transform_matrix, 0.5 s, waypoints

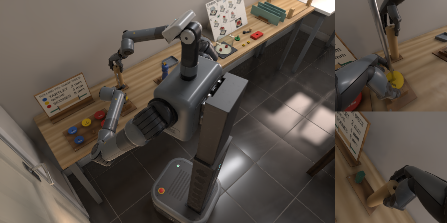R 656 -184 967, 0 0 -100, 100 7 0, 39, tips 16 18 123, 26 74 124, 6 72 124, -13 40 61. L 523 -51 899, -23 -36 -90, -91 40 7, 34, tips 17 -10 124, 26 -77 125, 6 -44 65, -13 -42 58. Base. Camera -250 593 1974, 35 -51 -78, -84 -54 -2
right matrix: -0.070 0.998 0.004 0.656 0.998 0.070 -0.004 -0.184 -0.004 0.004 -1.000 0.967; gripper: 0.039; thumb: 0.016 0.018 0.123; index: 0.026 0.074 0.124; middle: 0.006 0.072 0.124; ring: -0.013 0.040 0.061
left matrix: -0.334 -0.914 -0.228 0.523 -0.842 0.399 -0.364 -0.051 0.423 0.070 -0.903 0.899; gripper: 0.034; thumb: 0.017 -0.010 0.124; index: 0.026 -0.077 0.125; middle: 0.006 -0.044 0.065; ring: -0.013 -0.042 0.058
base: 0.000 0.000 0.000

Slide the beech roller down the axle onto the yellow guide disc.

right matrix: -0.070 0.998 0.005 0.654 0.998 0.070 -0.004 -0.182 -0.004 0.005 -1.000 1.032; gripper: 0.024; thumb: 0.020 0.054 0.111; index: 0.024 0.053 0.119; middle: 0.006 0.052 0.117; ring: -0.013 0.041 0.058
left matrix: -0.334 -0.915 -0.226 0.523 -0.843 0.397 -0.364 -0.049 0.423 0.069 -0.904 0.894; gripper: 0.037; thumb: 0.017 -0.007 0.124; index: 0.026 -0.080 0.125
base: 0.000 0.000 -0.001
